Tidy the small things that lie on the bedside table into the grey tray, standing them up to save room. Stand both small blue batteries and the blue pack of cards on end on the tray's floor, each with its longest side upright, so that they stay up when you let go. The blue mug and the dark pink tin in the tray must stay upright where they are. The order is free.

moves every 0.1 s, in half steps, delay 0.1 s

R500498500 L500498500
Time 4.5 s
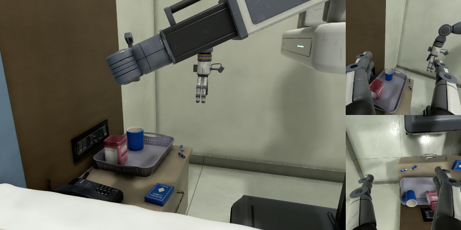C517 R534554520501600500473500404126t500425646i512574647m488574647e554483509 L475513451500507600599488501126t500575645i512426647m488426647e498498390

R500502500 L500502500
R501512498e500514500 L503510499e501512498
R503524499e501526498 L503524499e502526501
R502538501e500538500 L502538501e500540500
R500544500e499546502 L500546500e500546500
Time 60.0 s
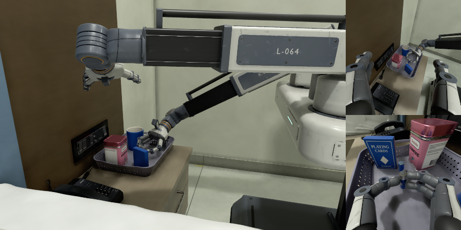C517 R470612500447541426417496556009t500486630i512513629m488511631e520573535 L456525436490545589599494513126t500575645i512426647m488426647e487498383

R500504500
R501500498
hold
Ri500497499
Rt500505497i500497498
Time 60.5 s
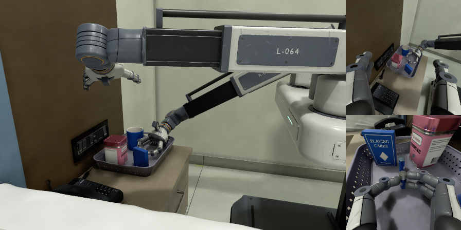C517 R470614500448542426417495555009t500486630i512513629m488511631e520574535 L456525436490544589599494513126t500575645i512426647m488426647e487498383

Rt500504498i500497499m500496498
Rt500501499i500499499m500498499
Rt500499500i500501500m500501500
Rt500498500i500502500m500502500
R500498500t500496500i500504500m500504500
Rt500495500i500505500m500505500
Rt500493500i500507501m500510500
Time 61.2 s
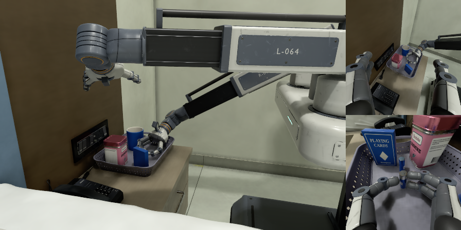C517 R470614500448542426417495555015t500483630i512516629m488514631e520574535 L456525436490545589599494513126t500575645i512426647m488426647e487498383

Ri500504501m500508500
Ri500503501
Rm500502499
hold
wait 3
R506488506501502503500t500492500i500508500m500508500
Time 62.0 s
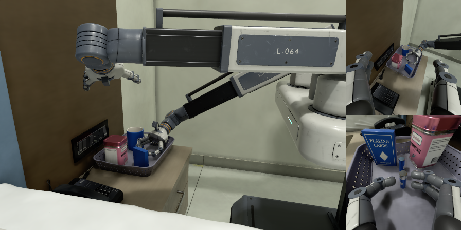C517 R470614500448542426417495555028t500477630i512522631m488522630e520574535 L456525436490545589599494513126t500575645i512426647m488426647e487498383

R513474510502504504500t500487505i500517509m500516509
R526450519507510504500t500485510i500513508m500512508
R540428523513518506500t500490508i500510507m500510507
R554406520524532508500
R560396514530540509500
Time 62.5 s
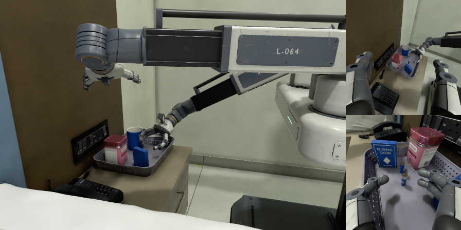C517 R476603504439544434423488562060t500461638i512538639m488538639e528565534 L456525436491544589599494513126t500575645i512426647m488426647e487498383

R557404507530538509500
R546424505524530508500
R531450503516518505500
R517468503507508504500
R506484501
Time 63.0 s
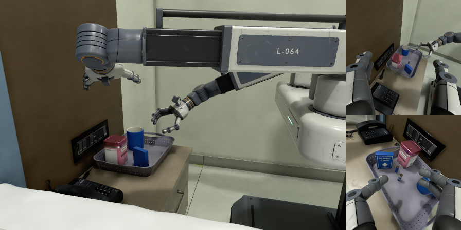C517 R487584507423551462442469575062t500460639i512539640m488539640e552542518 L456525436490544589599494513126t500575645i512426647m488426647e487498383

R502494501
hold
hold
hold
hold
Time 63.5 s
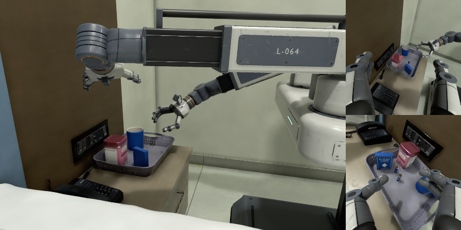C517 R487583507422550462443469576062t500460639i512539640m488539640e553541518 L456525436490545589599494513126t500575645i512426647m488426647e487498383

hold
hold
hold
hold
hold
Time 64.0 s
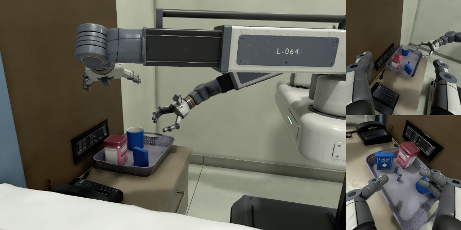C517 R487583507422550462443469576062t500460639i512539640m488539640e553541518 L456525436490544589599494513126t500575645i512426647m488426647e487498383

done
